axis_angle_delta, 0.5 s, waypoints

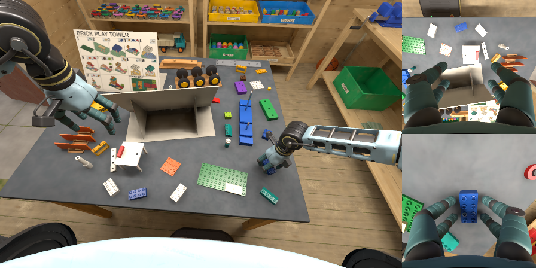R 420 -256 825, 0 0 -100, 38 -92 0, 44, tips 19 -30 131, 19 30 131, -19 30 131, -19 -30 131. L 362 287 1133, 3 3 -100, 2 100 4, 75, tips 19 46 131, 19 -46 131, -19 -46 131, -19 45 131. Base. Head 4 56. Camera 124 5 1466, 56 4 -83, 7 -100 0

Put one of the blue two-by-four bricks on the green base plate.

right position: -0.1 0.0 -0.4; rotation: -0.34 0.02 0.94 0.7; gripper: 1.4; thumb: 0.0 0.8 0.0; index: 0.0 -1.0 0.1; middle: 0.0 -1.0 0.1; ring: 0.0 1.0 0.1
left position: 0.0 0.0 0.0; gripper: 7.6; thumb: 0.0 -0.1 0.0; index: 0.0 0.0 0.0; middle: 0.0 0.1 0.0; ring: 0.0 0.0 0.0
base: 0.0 0.0 0.0
